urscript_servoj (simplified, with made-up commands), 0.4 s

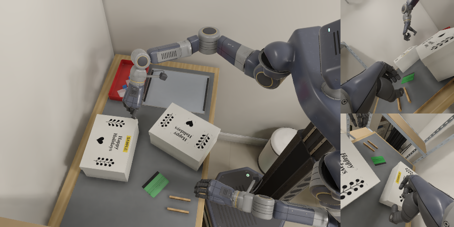R joints 54 81 -83 63 105 -71 -60, 577 -310 196, 2 -8 -100, 45 89 -6, 29, tips 16 17 107, 16 77 107, 6 43 74, -10 40 66, -21 39 59. L joints -37 -31 18 122 41 -24 -34, 381 60 126, 47 -33 -82, -67 47 -57, 24, tips 15 -27 125, 21 -66 125, 4 -66 125, -13 -67 121, -27 -68 109. Torso joints 676. Base. Camera 587 379 1209, -12 -53 -84, -98 21 1
right: servoj([0.9410, 1.4131, -1.4463, 1.0918, 1.8400, -1.2418, -1.0517])
right: rq_move(178)
right: set_thumb([0.016, 0.017, 0.107])
right: set_index([0.016, 0.077, 0.107])
right: set_middle([0.006, 0.043, 0.074])
right: set_ring([-0.010, 0.040, 0.066])
right: set_little([-0.021, 0.039, 0.059])
left: servoj([-0.6420, -0.5473, 0.3083, 2.1368, 0.7140, -0.4201, -0.5890])
left: rq_move(192)
left: set_thumb([0.015, -0.027, 0.125])
left: set_index([0.021, -0.066, 0.125])
left: set_middle([0.004, -0.066, 0.125])
left: set_ring([-0.013, -0.067, 0.121])
left: set_little([-0.027, -0.068, 0.109])
set_torso([0.676])
set_base([0.000, 0.000, 0.0000])

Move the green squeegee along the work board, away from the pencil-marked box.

right: servoj([0.8274, 1.3776, -1.4565, 1.0827, 1.8527, -1.2981, -1.2552])
right: set_thumb([0.016, 0.017, 0.106])
right: set_index([0.016, 0.078, 0.107])
right: set_middle([0.006, 0.044, 0.074])
left: servoj([-0.6407, -0.5472, 0.3083, 2.1396, 0.7129, -0.4228, -0.5876])
left: set_thumb([0.015, -0.027, 0.124])
left: set_index([0.021, -0.065, 0.125])
left: set_little([-0.027, -0.069, 0.109])
set_base([0.000, 0.000, -0.0004])
